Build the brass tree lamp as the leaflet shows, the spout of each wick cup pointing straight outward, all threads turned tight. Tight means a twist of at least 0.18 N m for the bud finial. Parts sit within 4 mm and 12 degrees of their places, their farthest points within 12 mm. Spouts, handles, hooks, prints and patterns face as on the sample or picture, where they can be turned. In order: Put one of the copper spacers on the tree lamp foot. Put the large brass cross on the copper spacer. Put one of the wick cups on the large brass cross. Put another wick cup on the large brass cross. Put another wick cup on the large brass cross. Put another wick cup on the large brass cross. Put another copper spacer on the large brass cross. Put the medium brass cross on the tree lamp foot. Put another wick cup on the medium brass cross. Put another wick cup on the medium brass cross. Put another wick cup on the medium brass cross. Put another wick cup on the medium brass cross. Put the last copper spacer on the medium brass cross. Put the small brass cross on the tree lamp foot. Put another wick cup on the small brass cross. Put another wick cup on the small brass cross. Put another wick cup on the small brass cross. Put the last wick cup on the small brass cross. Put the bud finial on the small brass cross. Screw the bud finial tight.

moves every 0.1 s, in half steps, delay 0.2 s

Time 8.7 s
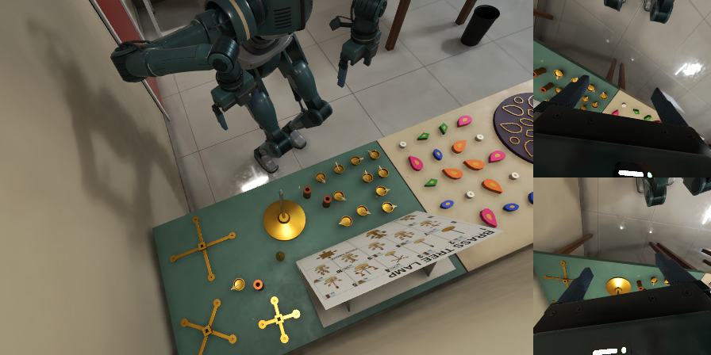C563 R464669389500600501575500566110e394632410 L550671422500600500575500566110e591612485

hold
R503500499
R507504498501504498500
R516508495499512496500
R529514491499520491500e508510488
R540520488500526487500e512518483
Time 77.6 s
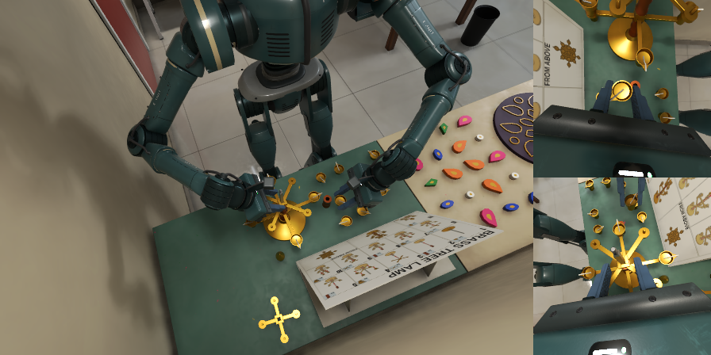C563 R486681325557580521535500406049e400653361 L528697327446584492484500599032e601646392

R451498483 L443442476499488502500
R467500487 L458458481500492500500
R484500492 L472478488500494500500
L480490491
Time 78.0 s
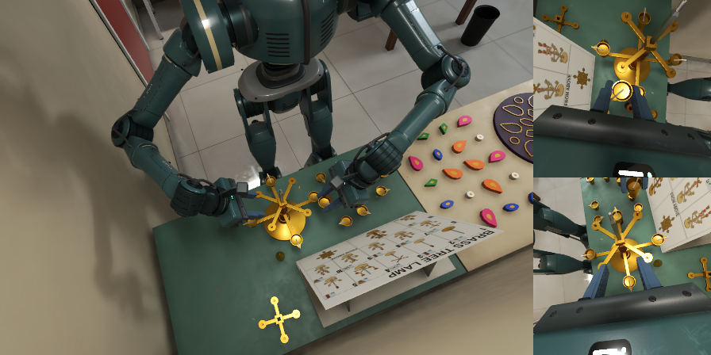C563 R475678320557579522535500406050e394649363 L515683321447584487475499597032e595641384

L489500496
L494504498498498499500
L498506499
L500504500500500500500
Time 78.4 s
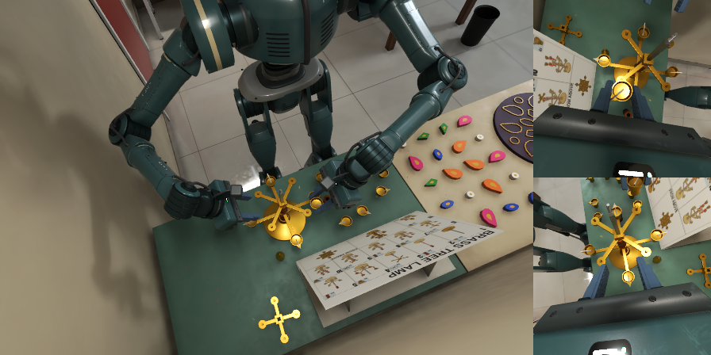C563 R473678319557580522535500406050e394648364 L512681320447584485472500596032e593640383

hold
hold
hold
L485502495
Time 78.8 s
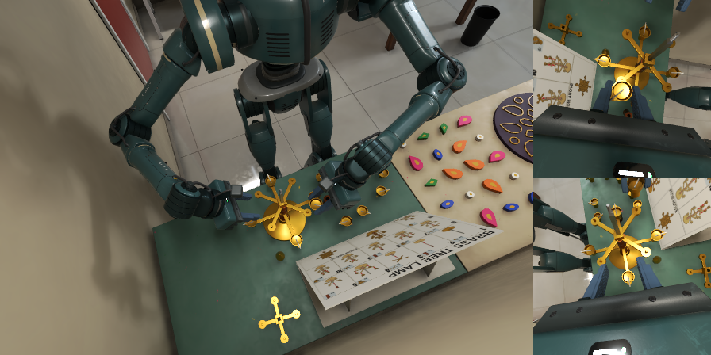C563 R473678319557580522535500406050e394648363 L512682320447584485472500596032e593641383

L473504491500498500500
L472508490
L481510494
L491514497
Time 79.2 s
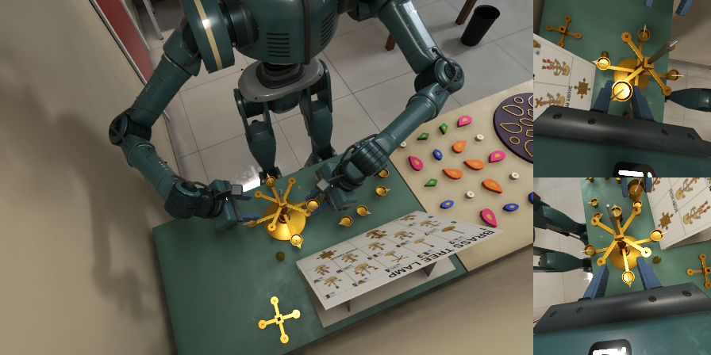C563 R473678319557580522535500406050e394648363 L508682319447584485471500596032e589641381

L498514499
L500516500
L502516501
L500514500
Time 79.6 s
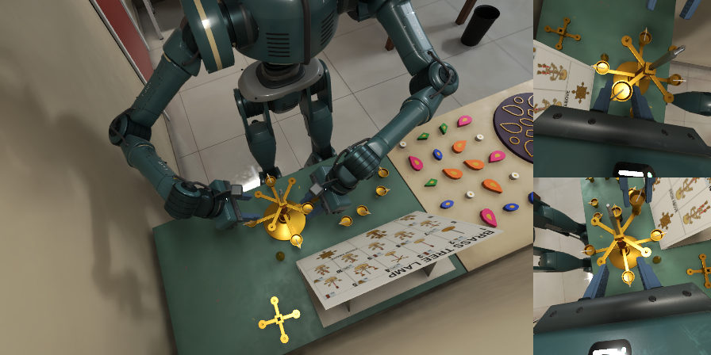C563 R473678319557580522535500406050e394648363 L506685318447584484471500596032e588642381

L500510500
hold
hold
hold
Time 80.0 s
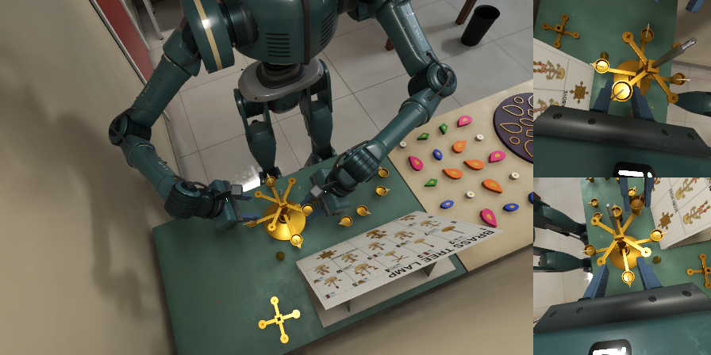C563 R473678319557580522535500406050e394648363 L506687318447584484471500596032e588643381

L500500500500500500512
hold
hold
hold
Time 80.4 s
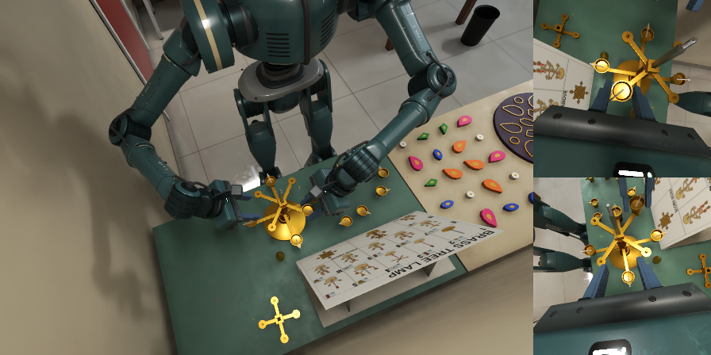C563 R473678319557580522535500406050e394648363 L506688318447584484471500596044e588643381

L506490502
L517470506
L539466511500508500506
L561482519500518500500
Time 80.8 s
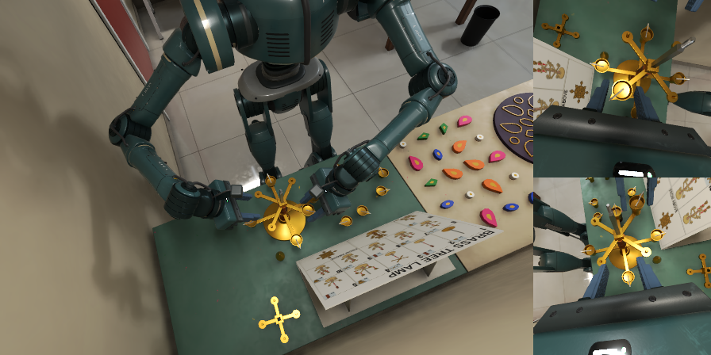C563 R473678319557580522535500406050e394648363 L508685319447584484471500596044e589642381

L578506526500528500500
L588528532500534500500
L594542534502538501500
L595546532502538501500
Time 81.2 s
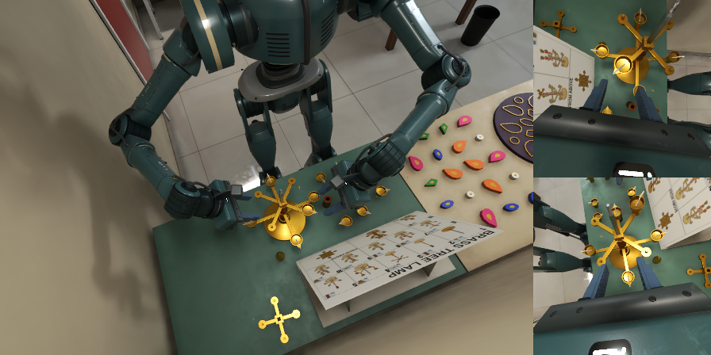C563 R473678319557580522535500406050e394648363 L523685323446584493489500599050e599642387

L595546532500540500500
L597546533500540500500
L598546535500540500500
L596546535501540498500
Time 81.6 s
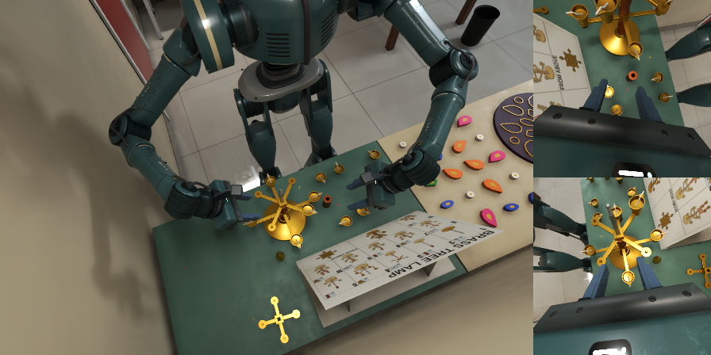C563 R473678319557580522535500406050e394648364 L543695330445583509516500599050e605644393

L597546533499540497500
L597546533500540500500
L593544531500538500500
L579544529500534500500
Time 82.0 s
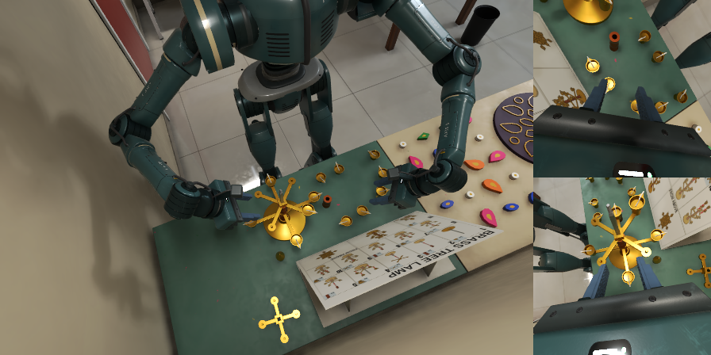C563 R473678319557580522535500406050e394648364 L563704337450583524543500590050e607644396

L556542523501526498500
L528536518501514498500
L509528511498506499500
L500520506
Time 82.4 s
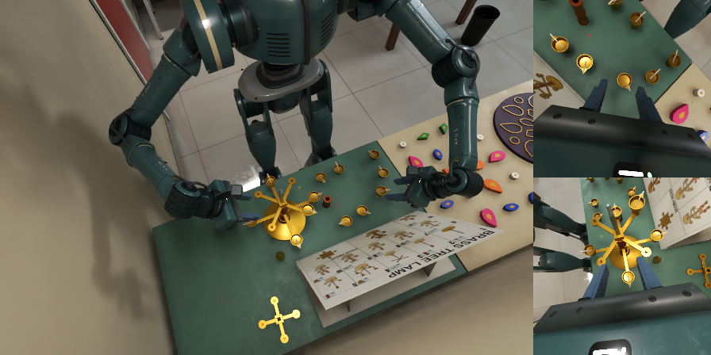C563 R473678319557580522535500406050e394648364 L575713342455583532559500581050e606645396

L497512503
L496508501
L497506501
hold
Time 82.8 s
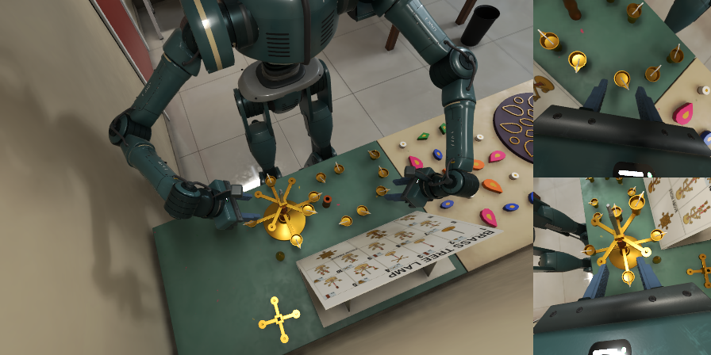C563 R473678319557580522535500406050e394648363 L575716343456584532559501580050e606647397

hold
hold
L492514506500502500500
L483530511
L478540516
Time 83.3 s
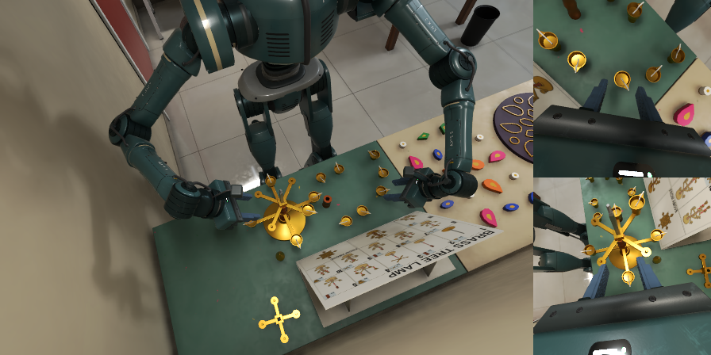C563 R473678319557580522535500406050e394648363 L574717343456584532560501580050e606647397

L481536513500502500500
L483528511
L489520507
L494510504
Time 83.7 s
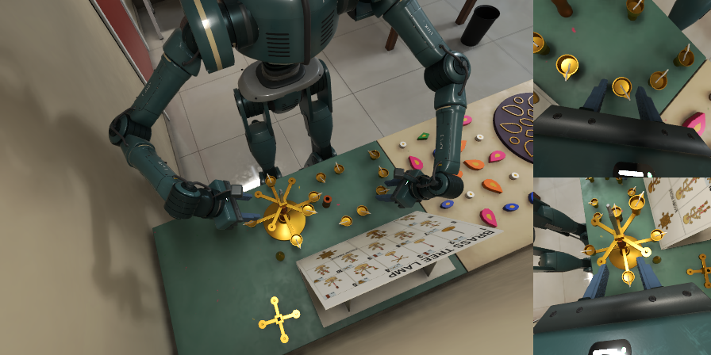C563 R473678319557580522535500406050e394648363 L570724346456584533561501579050e604651398

hold
hold
L500500500500500500460
L500500500500500500460
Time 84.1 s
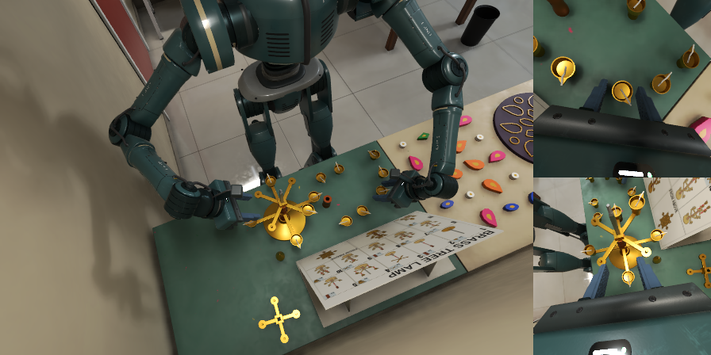C563 R473678319557580522535500406050e394648363 L569726347456584533561501579050e604651398

L500500500500500500460
L500500500500500500464
hold
hold
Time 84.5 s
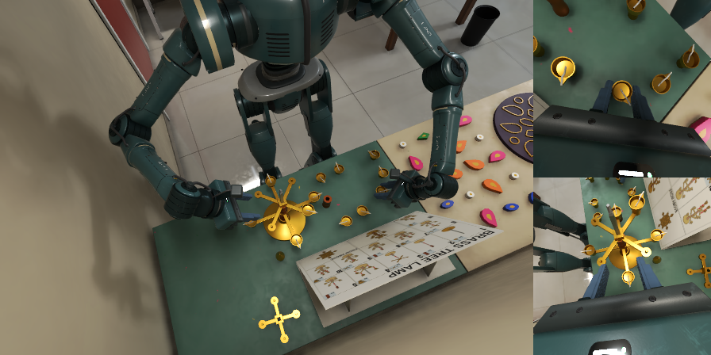C563 R473678319557580522535500406050e394648363 L569726347456584533561501579032e604651398

L500496500
L494478500500496500500
L484458499500492500500
L458444499500480500500
L433442498500470500500
L417444497500464500500
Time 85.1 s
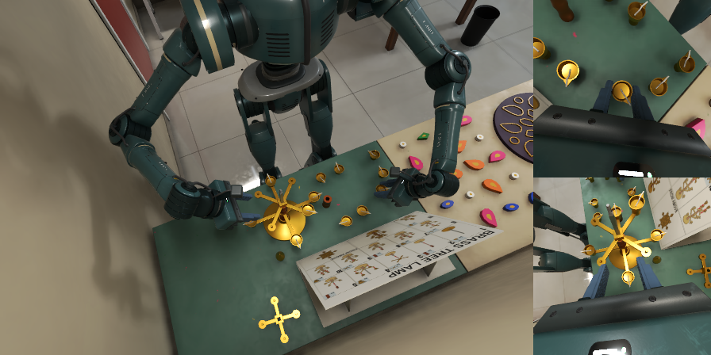C563 R473678319557580522535500406050e394648363 L567720347455584531558501582032e607650400

L414448498502462501500
L417448497501460503500
L417448497499460502500
L416448499500460500500
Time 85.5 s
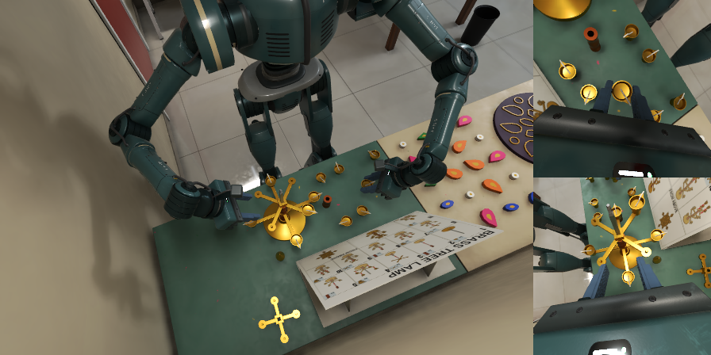C563 R473678319557580522535500406050e394649363 L550709346449584519535500594032e611649403

L416448499502460501500
L417450497501462503500
L417448495499462502500
L417448497500460500500
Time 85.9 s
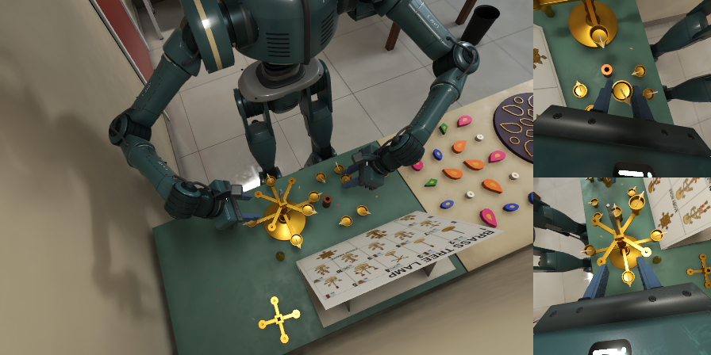C563 R473678319557580522535500406050e394649363 L533698346445584504507500600032e610648402

L418448498500460500500
L420450498502462501500
L427454496502464501500
L440464497500470500500
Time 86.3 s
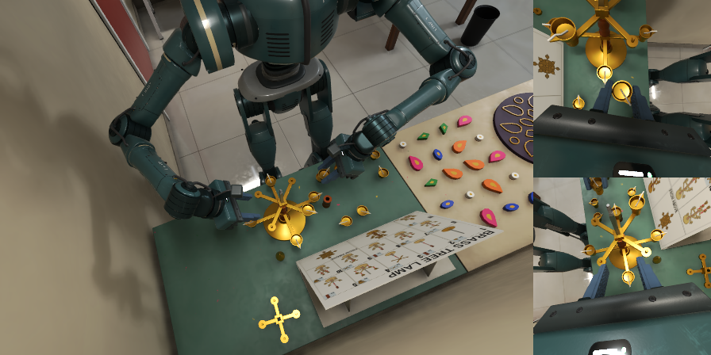C563 R473678319557580522535500406050e394649363 L516687346446584489480500598032e605648396

L454476499499478502500
L471490499499486502500
L482500498500492500500
L490504499
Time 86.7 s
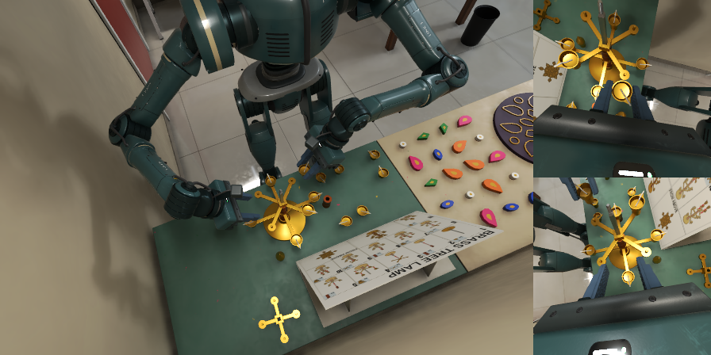C563 R473678319557580522535500406050e394648363 L504680345449583479462500592032e598648390

L494506500500498500500
L498506499
L500504500
hold
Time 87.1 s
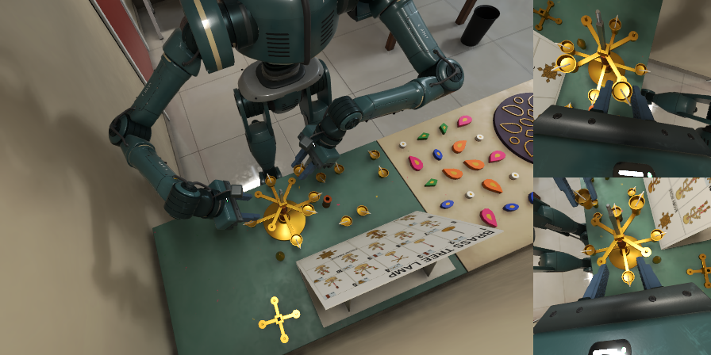C563 R473678319557580522535500406050e394648363 L502681345450583477459500591032e597649390

hold
hold
L485502493
L472504488
L470508488
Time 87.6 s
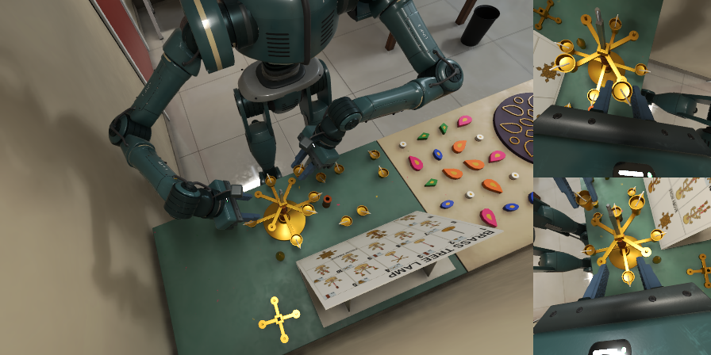C563 R473678320557580522535500406050e394648363 L501682345450583477459500591032e596649389

L482510492
L491512497500500500500
L498514499
L500516500
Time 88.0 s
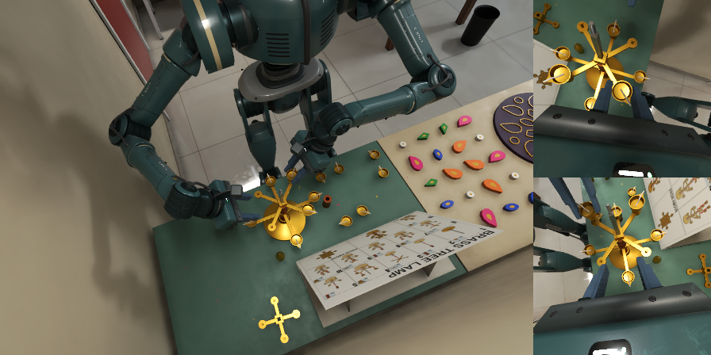C563 R473678319557580522535500406050e394648363 L497684343450584477459500591032e592650387

L502516501
L500514500
L500510500
hold
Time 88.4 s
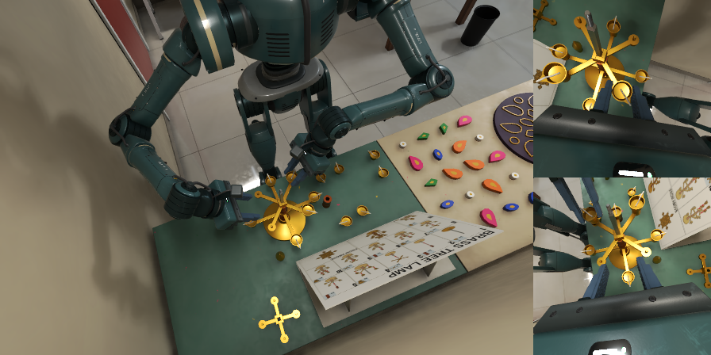C563 R473678319557580522535500406050e394648363 L497687343450584477459500591032e592651388

hold
hold
R507494522 L500502500502500501512
R519488544e489500513
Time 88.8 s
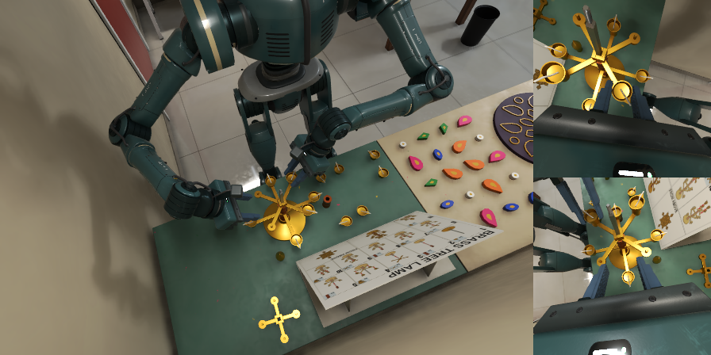C563 R473678319557580522535500406050e394648363 L497687343450583477459500591032e592651388

R529478569e485498518
R539474585 L502496501
R549478593499502502500 L511476504
R560486592499502504500 L528456505
